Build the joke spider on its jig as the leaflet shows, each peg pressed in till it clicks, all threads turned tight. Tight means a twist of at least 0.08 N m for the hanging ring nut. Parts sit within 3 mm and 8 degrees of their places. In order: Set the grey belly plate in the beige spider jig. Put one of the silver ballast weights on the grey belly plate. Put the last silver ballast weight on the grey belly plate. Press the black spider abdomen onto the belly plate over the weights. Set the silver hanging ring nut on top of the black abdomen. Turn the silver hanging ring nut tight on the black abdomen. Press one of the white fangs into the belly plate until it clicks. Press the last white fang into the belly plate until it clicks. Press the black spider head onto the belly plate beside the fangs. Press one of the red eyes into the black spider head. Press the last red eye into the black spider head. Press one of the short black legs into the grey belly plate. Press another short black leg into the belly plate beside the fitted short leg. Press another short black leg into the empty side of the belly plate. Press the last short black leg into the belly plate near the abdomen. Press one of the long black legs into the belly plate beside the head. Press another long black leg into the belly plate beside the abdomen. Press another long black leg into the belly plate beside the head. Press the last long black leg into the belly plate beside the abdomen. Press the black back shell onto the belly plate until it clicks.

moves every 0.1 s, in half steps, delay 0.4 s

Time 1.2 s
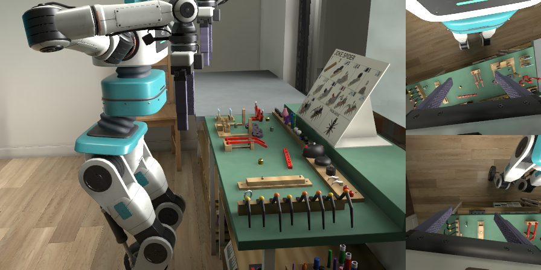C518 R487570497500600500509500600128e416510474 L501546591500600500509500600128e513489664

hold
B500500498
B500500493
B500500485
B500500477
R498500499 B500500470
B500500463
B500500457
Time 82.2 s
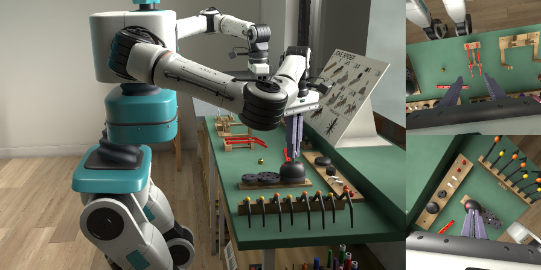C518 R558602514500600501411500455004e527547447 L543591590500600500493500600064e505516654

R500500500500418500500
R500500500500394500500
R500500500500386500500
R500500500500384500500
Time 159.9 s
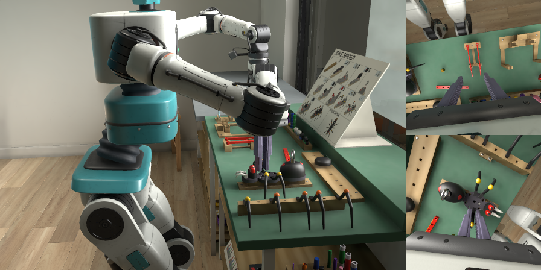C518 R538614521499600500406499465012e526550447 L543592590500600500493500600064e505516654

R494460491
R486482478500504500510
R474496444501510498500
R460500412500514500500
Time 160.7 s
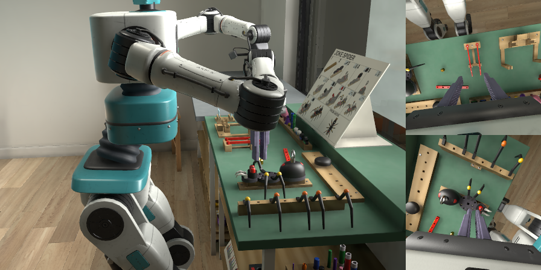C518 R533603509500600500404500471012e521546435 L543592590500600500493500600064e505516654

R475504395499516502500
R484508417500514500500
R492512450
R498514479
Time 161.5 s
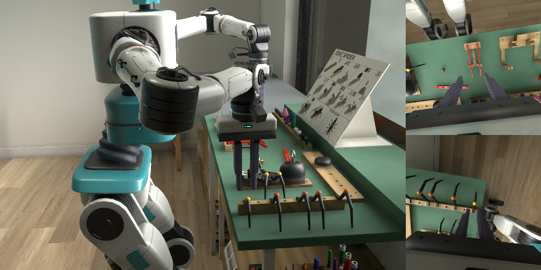C518 R522605471501600502400501492022e485535405 L543592590500600500493500600064e505516655

R500502500
hold
hold
R500506503500502500500
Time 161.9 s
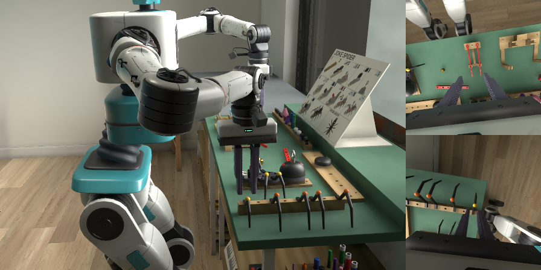C518 R522607471501600501400501492022e484536405 L543592590500600500493500600064e505516654

R499516504
R499528504500500503500
R499532502
R500524500
R500512500500500500478
hold
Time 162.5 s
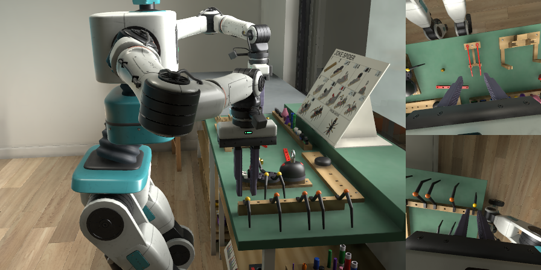C518 R522609471501600501400501493022e485536405 L543592590500600500493500600064e505516654

hold
hold
hold
hold
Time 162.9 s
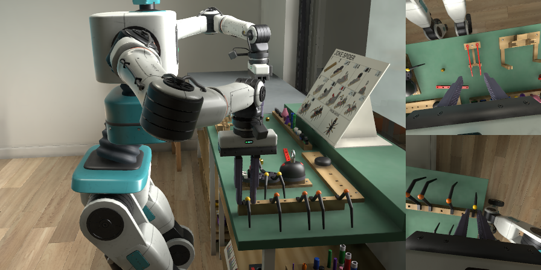C518 R522614472499600501400499493022e486538406 L543592590500600500493500600064e505516654

R500498500
R500488500
R502472501
R502440504500494500500
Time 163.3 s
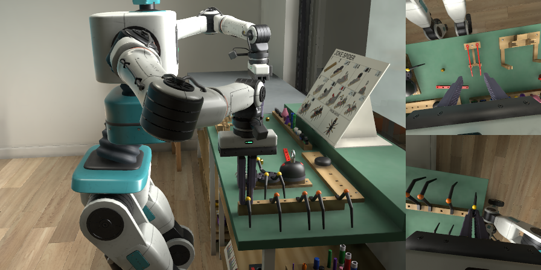C518 R522614472499600501400499493007e486538406 L543592590500600500493500600064e505516654

R505412511500484500500e516474502
R510414527500456500500
R519432546500424500500
R527462559499402502500
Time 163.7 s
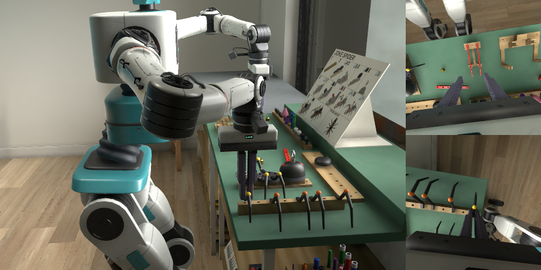C518 R522609472499600501400499492007e486537405 L543592590500600500493500600064e505516654

R529486566498392499500
R529498566498388499500
R529500566501388498500e567510558
R531502567501388498500e560502556
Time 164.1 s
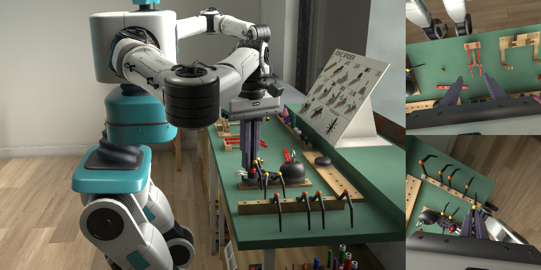C518 R525592479499600501412500452007e494534408 L543592590500600500493500600064e505516654

R531500567501388498500
R531500567501388498500
R531502567501388498500
R531506567501388498500
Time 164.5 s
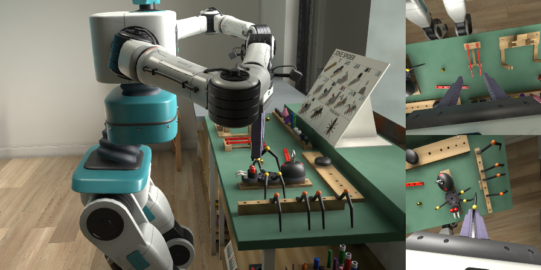C518 R531592494499600500478499403007e511538421 L543592590500600500493500600064e505516654

R529514566503390500500
R525532560502398501500
R522548551501414498500
R514554532501446498500
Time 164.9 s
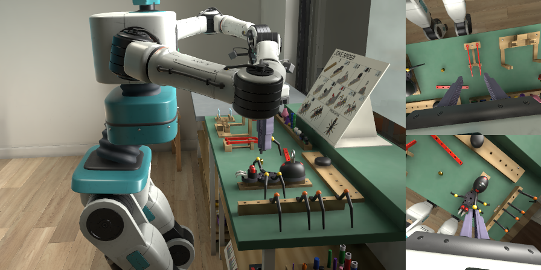C518 R538592508500600499559499419007e523538435 L543592590500600500493500600064e505516654

R505550514501474498500
R502542504
R502534501
R500522500
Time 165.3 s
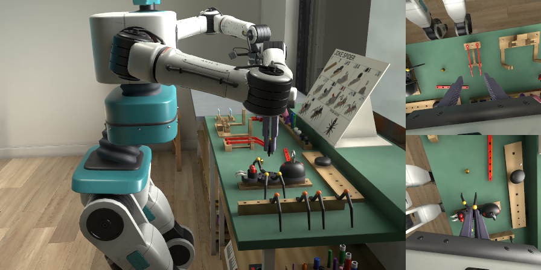C518 R543600520500600499597500476007e529541447 L543592590500600500493500600064e505516654

R500512500
R498506499
hold
hold
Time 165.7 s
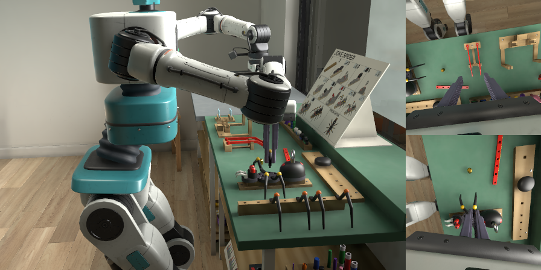C518 R544609521500600500598500482007e528545448 L543592590500600500493500600064e505516654

hold
R501502498
R501506498500498500500
R500510497
R500512497
R500510500
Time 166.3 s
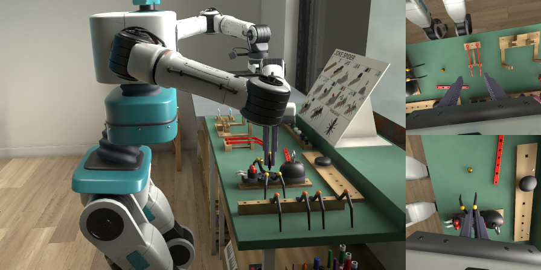C518 R544610521500600500598500482007e528546448 L543592590500600500493500600064e505516654

R500510500
R500514500
R501518498
R501522498
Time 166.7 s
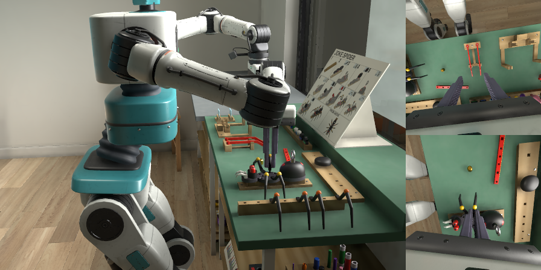C518 R544612521500600500599500483007e528546447 L543592590500600500493500600064e505516654

R501526498
R501528498502498501500
R502522501
R503526500
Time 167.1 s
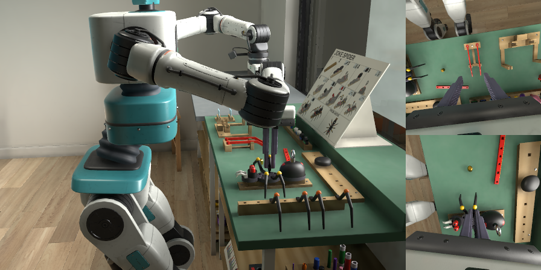C518 R544612521501600500598499483007e528547448 L543592590500600500493500600064e505516654

R503532500
R501536498503500500500
R503502500500500500500
hold
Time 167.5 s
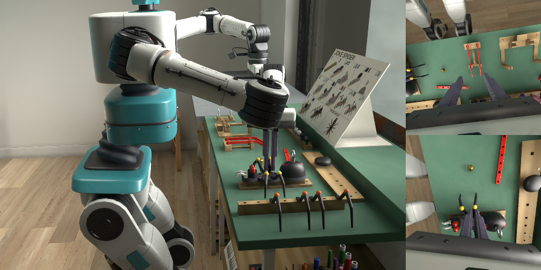C518 R544614521500600499599500483007e528547448 L543592590500600500493500600064e505516654

hold
R503502500501500498500
hold
hold
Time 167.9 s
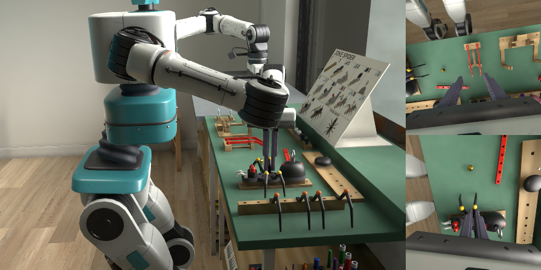C518 R544614521499600499599501483007e528547448 L543592590500600500493500600064e505516654

R500500500500500500500
hold
hold
hold
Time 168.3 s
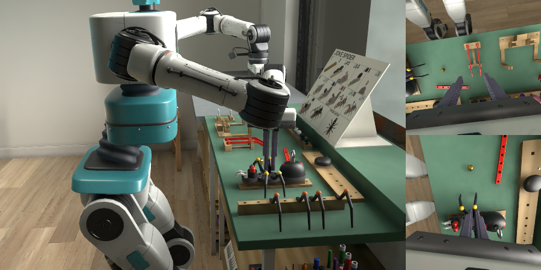C518 R544614521499600499599501483007e528547448 L543592590500600500493500600064e505516654

R500500500500500500510
R500500500500500500505
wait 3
R500492500501500498500
R502478501
R503454500
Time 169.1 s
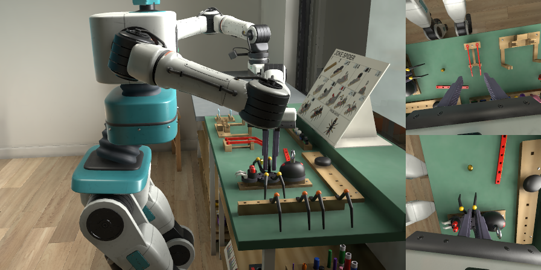C518 R544614521499600499599501483012e528547448 L543592590500600500493500600064e505516654

R500434497500500500504
R498442476500498500500
R496466448500494500510
R495488415500490500500
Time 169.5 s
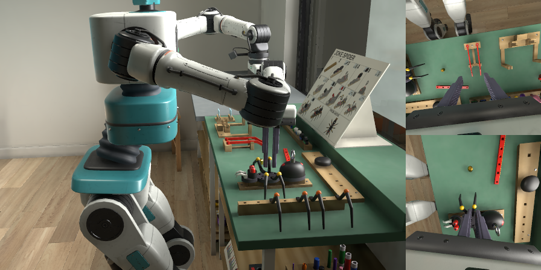C518 R544608521500600500599500483012e528545448 L543592590500600500493500600064e505516654

R492498388500488500500
R490500374502488501500
R490500374502486501500
R490502374500486500500
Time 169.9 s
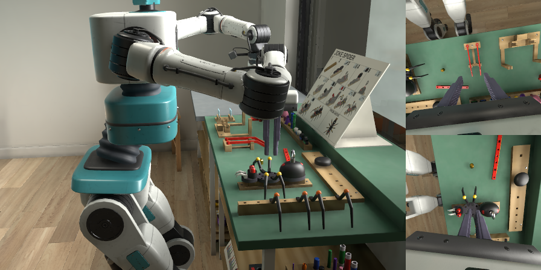C518 R543600513500600500599500486012e527541442 L543592590500600500493500600064e505516654

R492502375500486500500
R493502381500486500500
R493502391500488500500
R495510425500492500500
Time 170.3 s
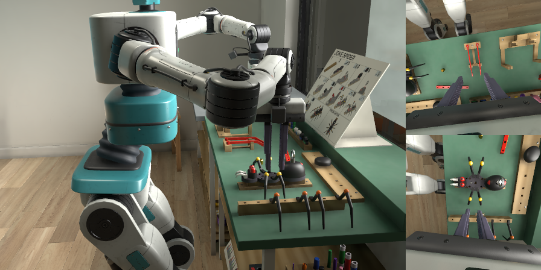C518 R541600486500600502600500497022e510538420 L543592590500600500493500600064e505516655

R497518463
R499522487
R501522496
R500518500
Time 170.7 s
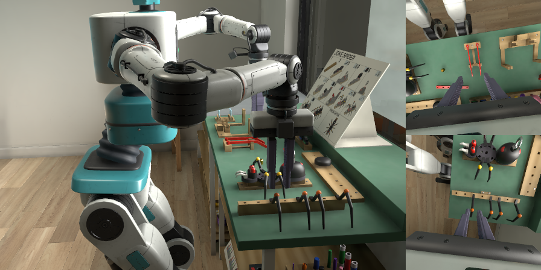C518 R540601460501600503600499506022e486532405 L543592590500600500493500600064e505516655

R500514500
R500510500
R500506500
hold
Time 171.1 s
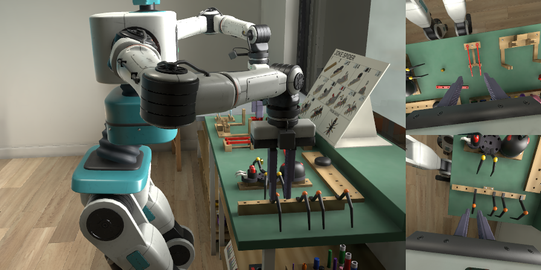C518 R539605458501600502600499507022e485533405 L543592590500600500493500600064e505516654

hold
R499506502497498500500
R499516502
R499528504
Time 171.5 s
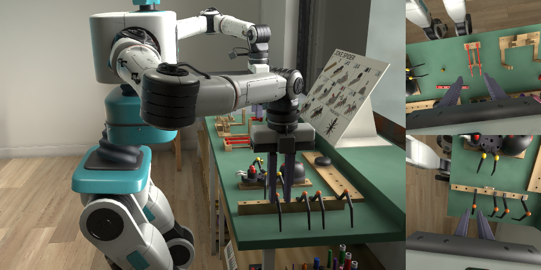C518 R539607458501600502600499506022e485533405 L543592590500600500493500600064e505516654

R499532502499500502500
R500524500
R500512500500500500478
hold
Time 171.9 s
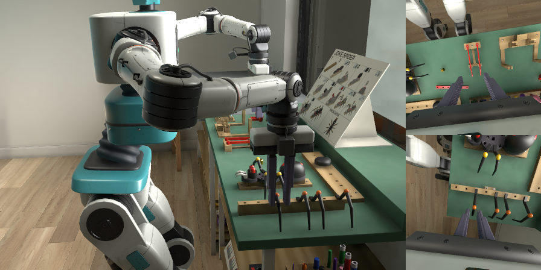C518 R539609459500600501600500507022e486534405 L543592590500600500493500600064e505516654

R500500500
hold
hold
hold
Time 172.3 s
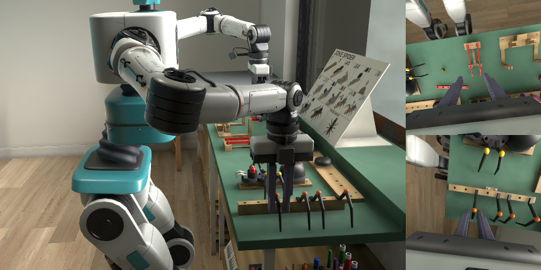C518 R539613459500600501600500507022e487536406 L543592590500600500493500600064e505516654

R500498500
R500486500
R500472500
R496454502
R491442509500506500500
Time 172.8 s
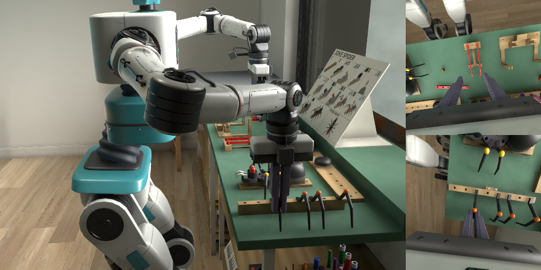C518 R539613459500600501600500507006e487536406 L543592590500600500493500600064e505516654

R470456528500522500500
R448480551500540500500
R438494579499556502500e534506515
R441500598499566502500e562516527
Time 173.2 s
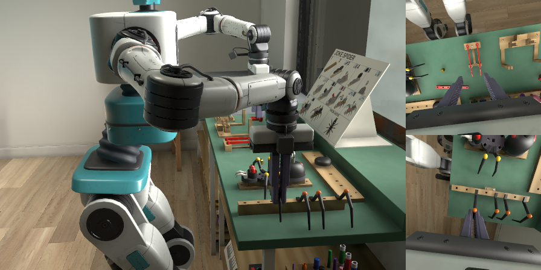C518 R539606459500600501600500507006e486534405 L543592590500600500493500600064e505516654

R462500611499570502500e591526549
R482502613502568501500
R496506594502554501500
R502512566502538501500
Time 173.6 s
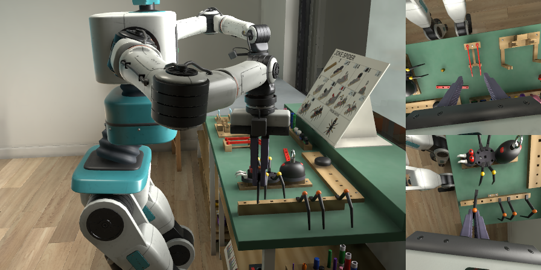C518 R528601473500600500596500474006e489534406 L543592590500600500493500600064e505516654

R503520534500520500500
R502526511
R502526501
R500522500
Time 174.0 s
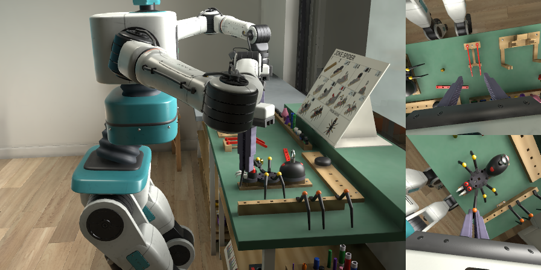C518 R524602494499600499576500435006e509540420 L543592590500600500493500600064e505516654

R500514500
R500510500
hold
hold
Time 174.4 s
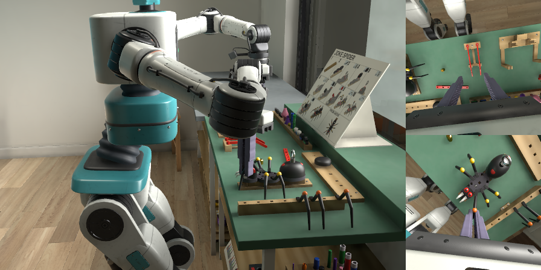C518 R524607497499600499572500431006e512544424 L543592590500600500493500600064e505516654

R500502500
hold
R500500500
hold
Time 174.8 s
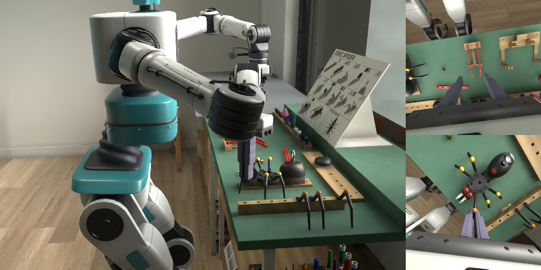C518 R524609497500600499572500431006e512545424 L543592590500600500493500600064e505516654

hold
R501500498501502498500
R501502498503504500500
R500506500
R500510500500502500500
R500512500
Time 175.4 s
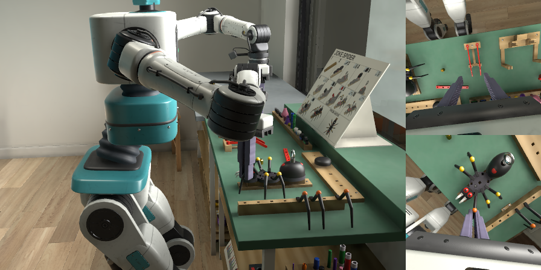C518 R524609497500600499572500431006e512545424 L543592590500600500493500600064e505516654

R500510500
R500506500
hold
hold
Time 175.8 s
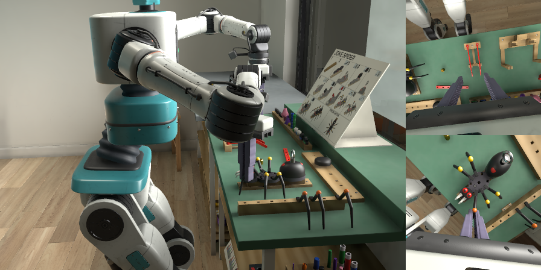C518 R525611497500600500571500429006e511545423 L543592590500600500493500600064e505516654

R500500500500500500510
hold
hold
hold
R500498500
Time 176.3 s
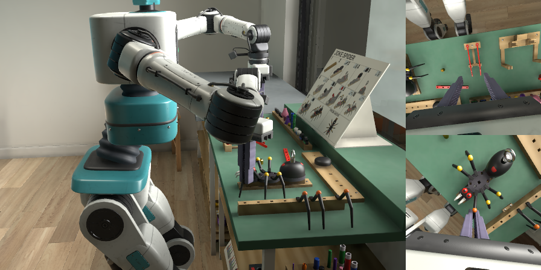C518 R525612497500600500571500429006e511546423 L543592590500600500493500600064e505516654

R500488500
R500474500
R500454500
R500442500
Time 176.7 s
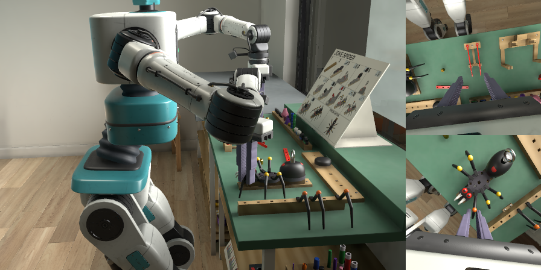C518 R525612497500600500571500429016e511546423 L543592590500600500493500600064e505516654

R500458500
R505480504500500500494
R522494521
R539500541500498500484
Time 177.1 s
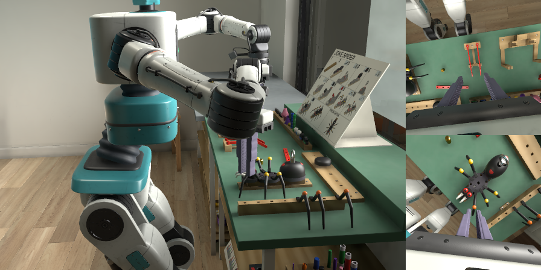C518 R525604497500600500571500429016e511544423 L543592590500600500493500600064e505516654

R552502555
R555504557
R541518539
R519536519
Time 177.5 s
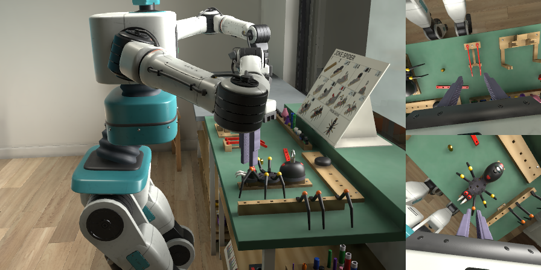C518 R528600500500600501571500429008e514541425 L543592590500600500493500600064e505516654

R504550505501498498500
R502550501
R501532498
R500512500
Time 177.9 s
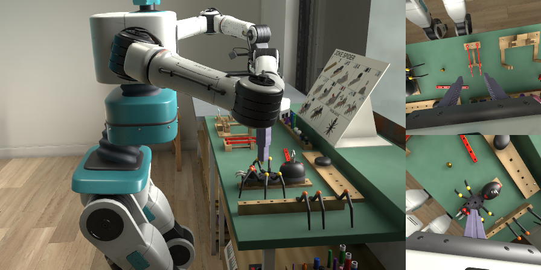C518 R537603510500600500571500430000e523543436 L543592590500600500493500600064e505516654

R500504500
hold
hold
hold
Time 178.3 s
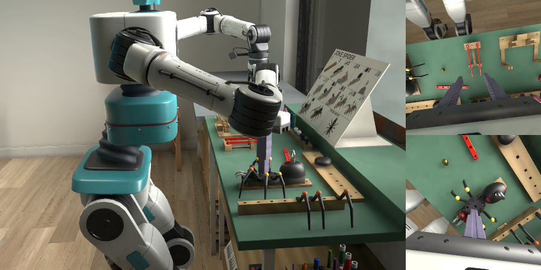C518 R538611510500600500572500431000e521548437 L543592590500600500493500600064e505516654

R500502500
R500506500
R498510499499502502500
R498510499
R500510500
R500514500
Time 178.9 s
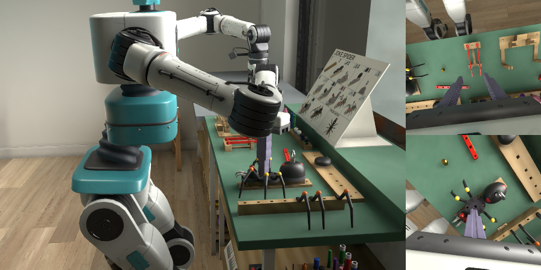C518 R538612510500600501572500431000e521548437 L543592590500600500493500600064e505516654

R500518500
R500522500
R500528500
R500532500
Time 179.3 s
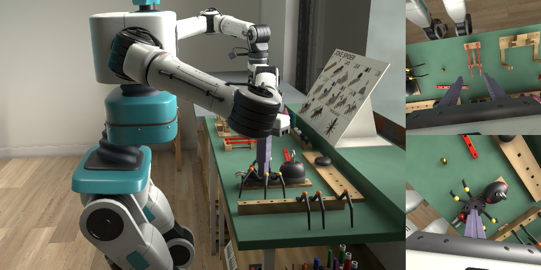C518 R538613510500600500571500430000e521548437 L543592590500600500493500600064e505516654

R500534500500500500500
R503502500 L503502500
R502502501
hold
